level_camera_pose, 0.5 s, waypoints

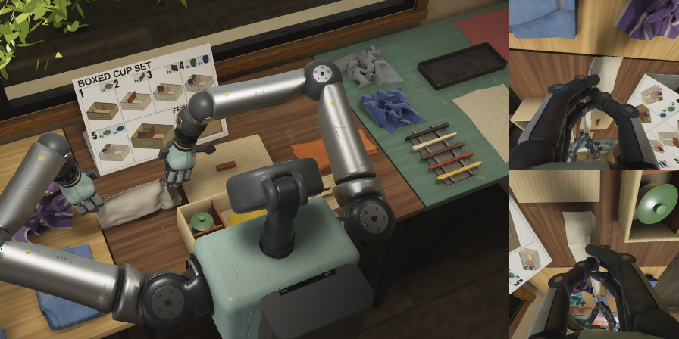R -152 1395 1071, -27 96 -3, 41 8 -91, 0, tips 0 -5 146, 23 -3 145, 0 11 149, -23 -1 145. L -348 1396 984, 20 96 19, -45 -8 89, 0, tips 0 1 143, 23 -1 145, 0 -11 149, -23 -1 145. Base. Camera 1554, 4 78 62, 100 -5 0
R462849518473596497541508409000t500500500i500500500m500500500r500500500 L413849496520596519455492589000t500500500i500500500m500500500r500500500 B500500500

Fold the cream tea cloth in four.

R465855513479598494542504410000t500510495m500488495r500500499 L415855491518597515456494590000t500495497i500499500m500510497r500499500
